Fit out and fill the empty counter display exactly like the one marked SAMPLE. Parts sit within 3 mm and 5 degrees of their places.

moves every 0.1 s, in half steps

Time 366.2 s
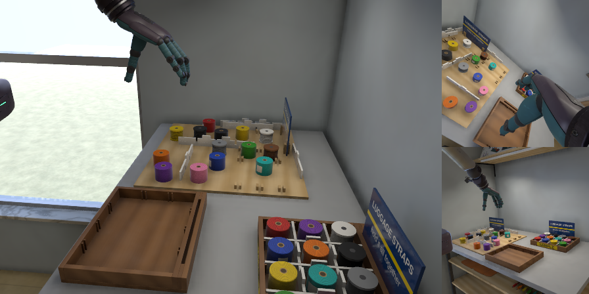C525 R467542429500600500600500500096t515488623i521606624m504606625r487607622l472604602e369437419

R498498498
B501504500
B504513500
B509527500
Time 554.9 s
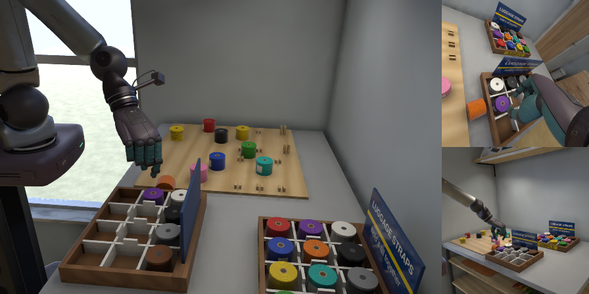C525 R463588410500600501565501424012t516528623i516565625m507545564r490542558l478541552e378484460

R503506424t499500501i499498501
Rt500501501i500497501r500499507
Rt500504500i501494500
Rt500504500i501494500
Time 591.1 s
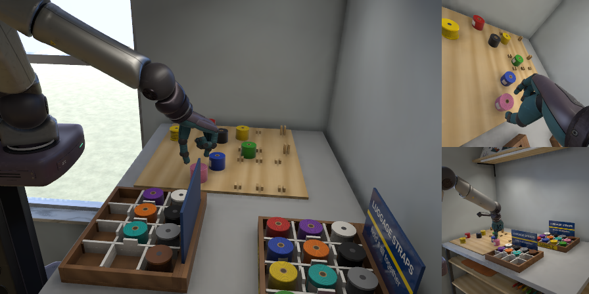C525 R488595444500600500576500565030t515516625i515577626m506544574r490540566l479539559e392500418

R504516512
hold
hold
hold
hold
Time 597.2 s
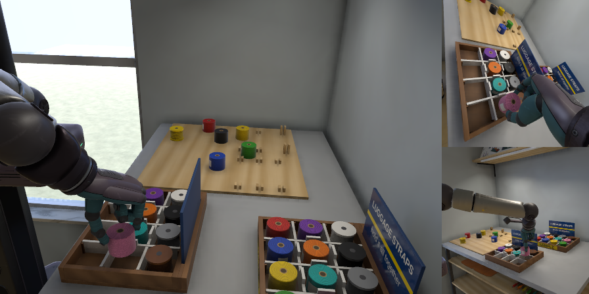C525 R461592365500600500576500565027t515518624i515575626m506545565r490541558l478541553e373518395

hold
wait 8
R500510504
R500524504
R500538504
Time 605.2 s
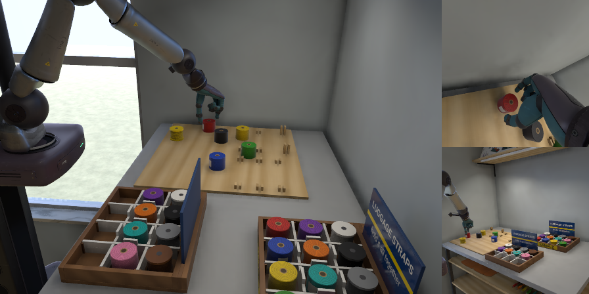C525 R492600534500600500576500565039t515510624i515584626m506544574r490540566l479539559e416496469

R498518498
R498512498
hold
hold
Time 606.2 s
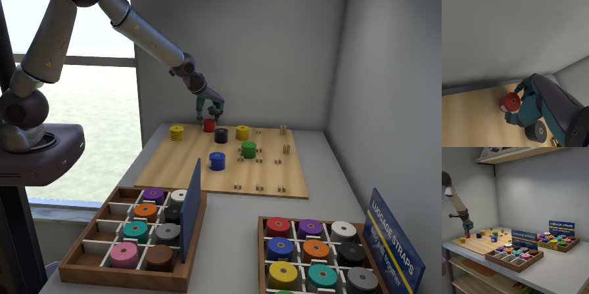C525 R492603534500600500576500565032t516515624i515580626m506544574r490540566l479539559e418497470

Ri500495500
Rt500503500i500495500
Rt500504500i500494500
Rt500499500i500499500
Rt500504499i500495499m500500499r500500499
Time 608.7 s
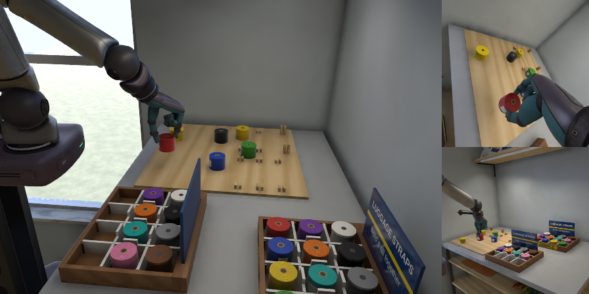C525 R465588458500600500576500565027t515518624i515574626m507545565r490542557l478542552e374488439

R448496351
R448496353
R450498355
R452500363e472514468
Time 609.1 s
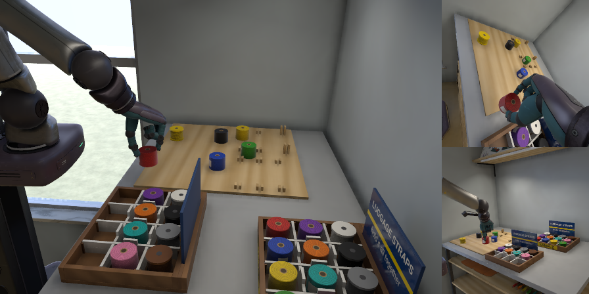C525 R457588436500600500576499565027t515518624i515574626m507545565r490542557l478542552e366489434

R454502373e488510478
R460506389e502504488
R467510406e510504490
R475516428e514504488
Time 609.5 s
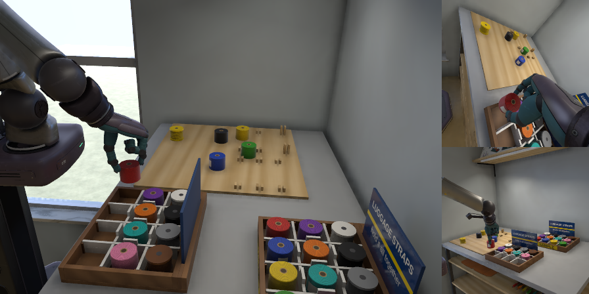C525 R451589419500600500576499565027t515518624i515574626m507545565r490542557l478542552e365491431

R483522452e514506486
R490522474e512506488
R496516488e510504492
hold
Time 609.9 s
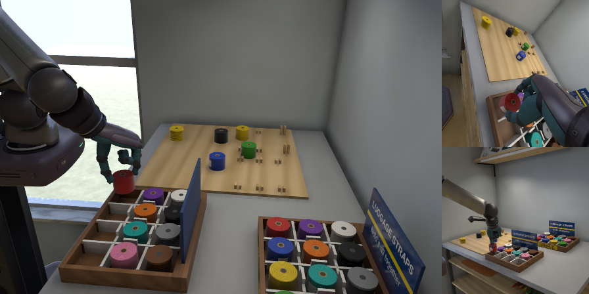C525 R449592414500600500576500565027t515518624i515574626m507545565r490542557l478542552e366492429

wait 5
R498500502
hold
hold
R500498502
hold
hold
hold
hold
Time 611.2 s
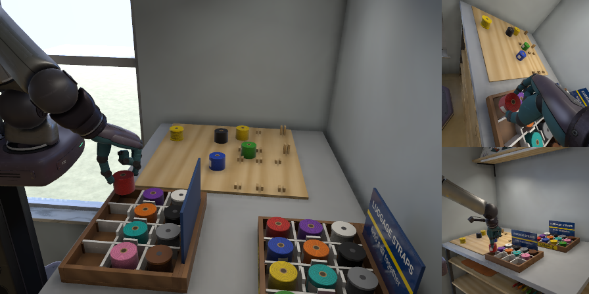C525 R449592414500600500576500565027t515518624i515574626m507545565r490542557l478542552e367491429

hold
R500512502
R502524502
R504538502
R504542502
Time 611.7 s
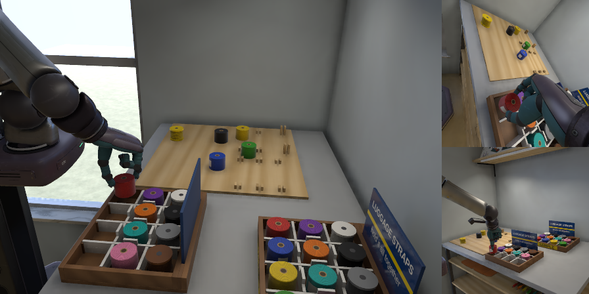C525 R449595414500600500576500565027t515518624i515574626m507545565r490542557l478542552e367493427

R502542502
R500538500
R498528502
R498520500
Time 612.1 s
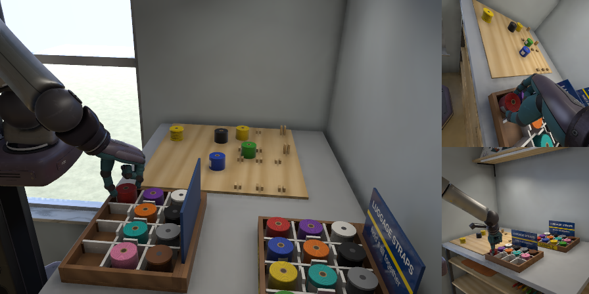C525 R450601414500600500576500565027t515518624i515574626m507545565r490542557l478542552e368495422

R498512500
hold
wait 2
Rt501506499i500494499
Rt500502500i500498500
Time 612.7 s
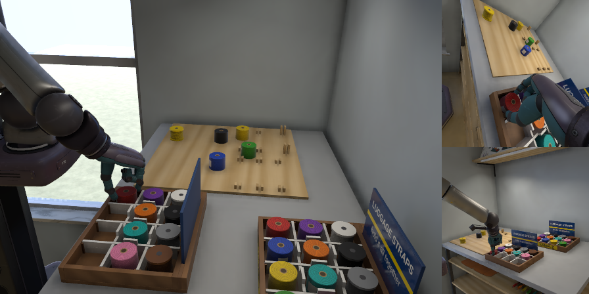C525 R450603414500600500576500565027t515518624i515574626m507545565r490542557l478542552e368496421

Rt500499500i500501500
Rt500497500i500503500
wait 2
R500496502t500501500i500501500m500499504r500499502l500499502
R500482502t500501500m500499506r500499504l501498505
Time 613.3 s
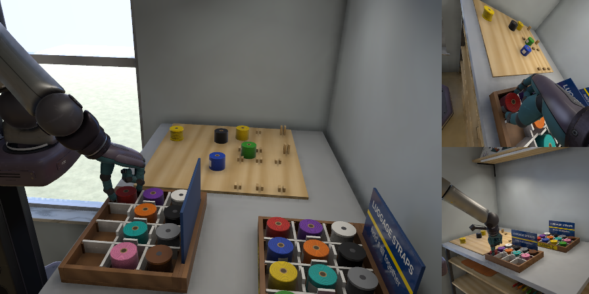C525 R450603414500600500576500565030t515515624i515578626m507544567r490541558l478541553e368496421

R504466506m500500506
R518456520m500500505l500500503
R541454541r500500502l500500502
R565462569l500499502
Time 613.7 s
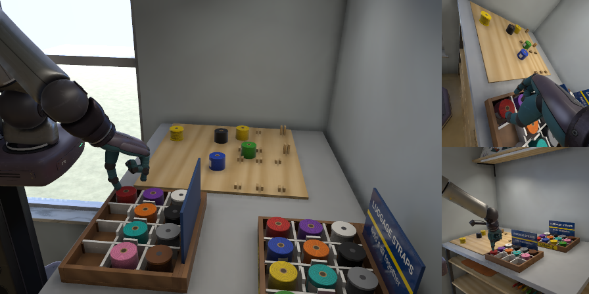C525 R453596417500600500576500565030t515516624i515578626m507544573r490541562l478540557e369493425

R585472589m500500501r500500502l501499502
R597482601r500500502
R604488607r500500502l501500501
R606492609r500500502
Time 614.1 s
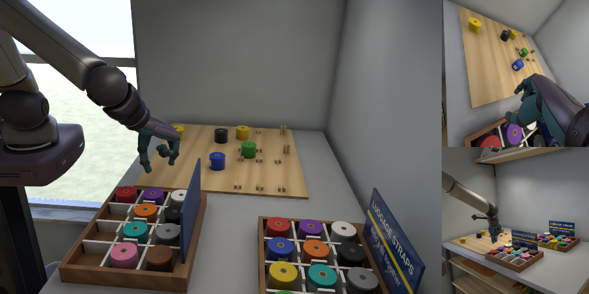C525 R468593432499600500576500565030t515516624i515578626m507544574r490541565l479539559e377493427

R606496609
R604496609
R600498607
R593500599
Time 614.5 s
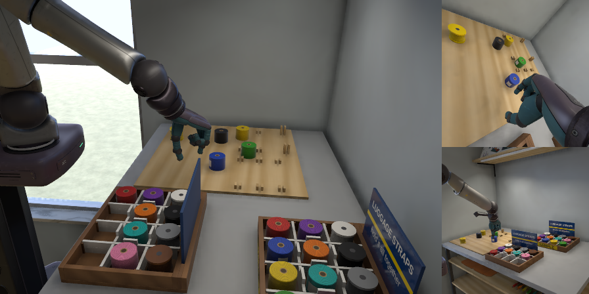C525 R485593448499600500576501565030t515516624i515578626m507544574r490541566l479539559e390494427

R585502589
R573506575
R561508563
R545512547
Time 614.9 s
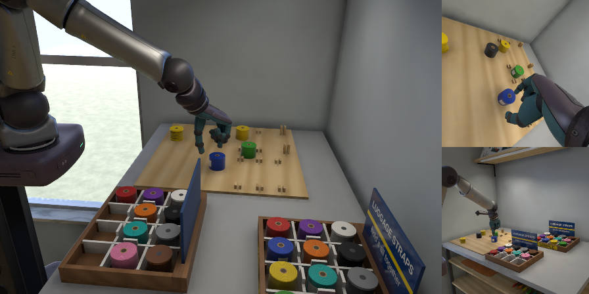C525 R497594460499600500576500565030t515516624i515578626m507544574r490541566l479539559e402497430

R531516536
hold
R506508510
hold
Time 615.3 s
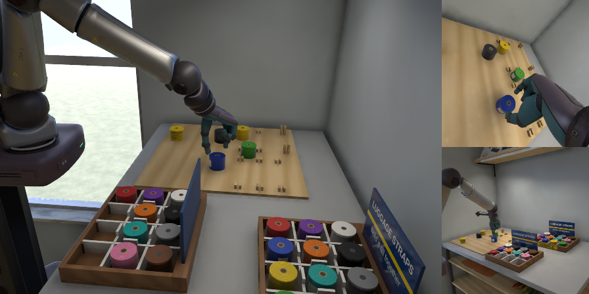C525 R500596463500600500576500565030t515516624i515578626m507544574r490541566l479539559e407499430

hold
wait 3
R498508500t500493500i500507500
R500518500
R500528500
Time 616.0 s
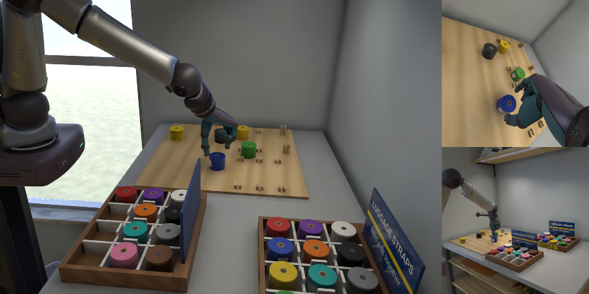C525 R500598463500600500576500565039t515510624i515584626m507544574r490541566l479539559e407499430

R500530500
R498526500
R498520500
hold
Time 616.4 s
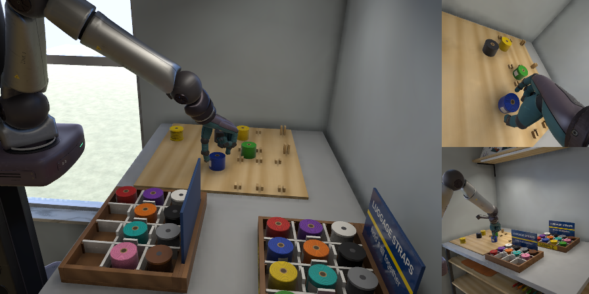C525 R500602463500600500576500565040t515509624i515585626m507544574r490541566l479539559e410501429

hold
hold
hold
Rt500507500i500496500
hold
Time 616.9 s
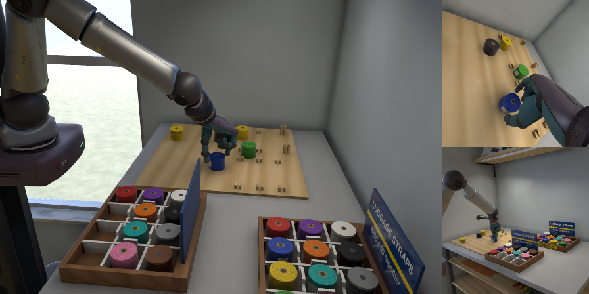C525 R500603463500600500576500565036t515512624i515583626m507544574r490541566l479539559e410501428

Ri500496500
Rt500504500i500495500
Rt500503500i500495500
Rt500503500i500495500
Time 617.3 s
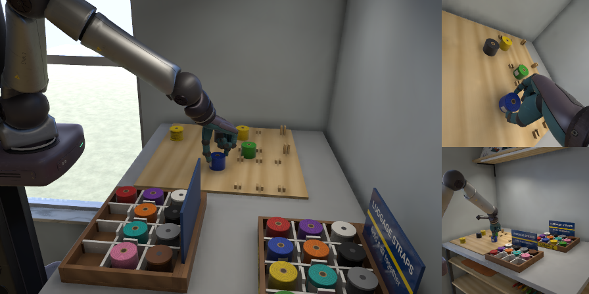C525 R500603463500600500576500565027t515518624i515576626m507544574r490541566l479539559e410501428

Rt500503500i500494500
Rt501500500i500498500
Rt501505499i501494499m500500499r500500499l500500499
Rt501507499i501493499m500500497r500500497l500500497
R498496500t500509499i501492499
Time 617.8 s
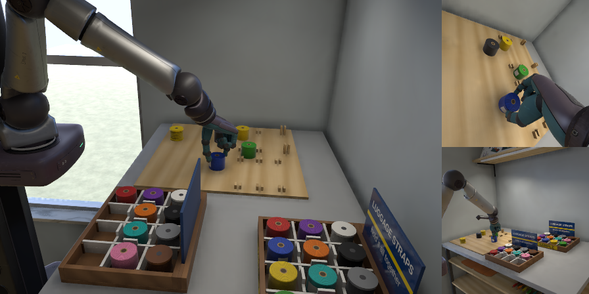C525 R500603463500600500576500565026t515518624i515575626m507544572r490541564l479539557e410501428

R498484500m500500497r500500497
R496466498m500500497r500500497l501501498
R490446490m500500497l501501498
R480434476m500500497r500500497l501501498
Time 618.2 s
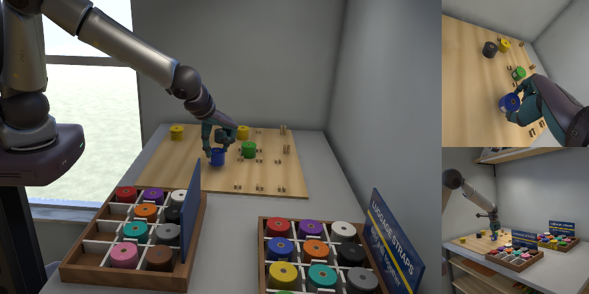C525 R500598463500600500576500565026t515518624i515575626m507544568r490541560l479540555e408500429

R459436449m500500497r500501497l500500498
R439448425
R423464403m500501498l500501498
R414478393
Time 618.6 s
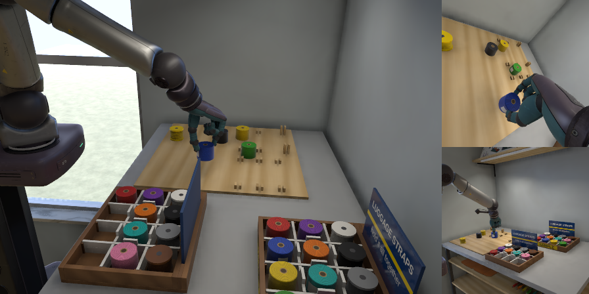C525 R491590451500600500576500565026t515518624i515575626m507544565r490541558l479541553e397495429

R410486387
R410490385
R410494385
R408494385
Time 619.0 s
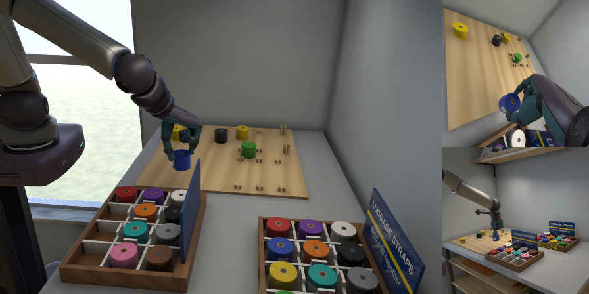C525 R477588434500600500576500565026t515518624i515575626m507545565r490542558l479541552e384493427

R408496385
R408494387
R410496389
R414498393
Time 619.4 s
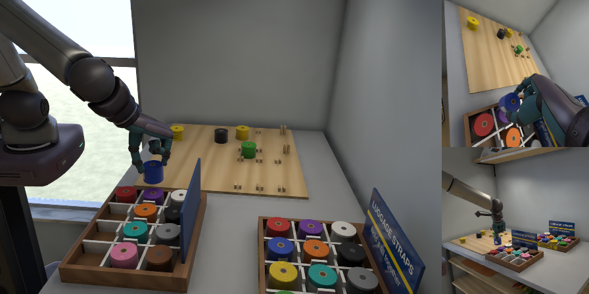C525 R463588417500600500576499565026t515518624i515575626m507545565r490542558l479541552e375493427

R421500401
R429504411
R439508425
R449512439
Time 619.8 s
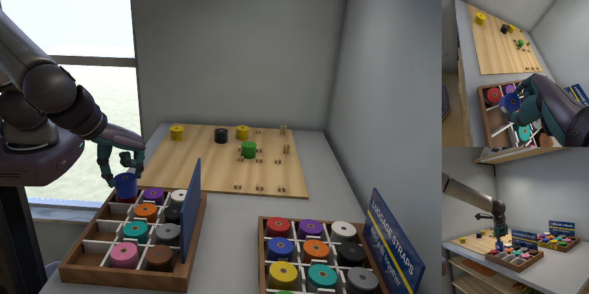C525 R452589403500600500576500565026t515518624i515575626m507545565r490542558l479541552e369494424

R465518456
R478522474
R490520488
hold
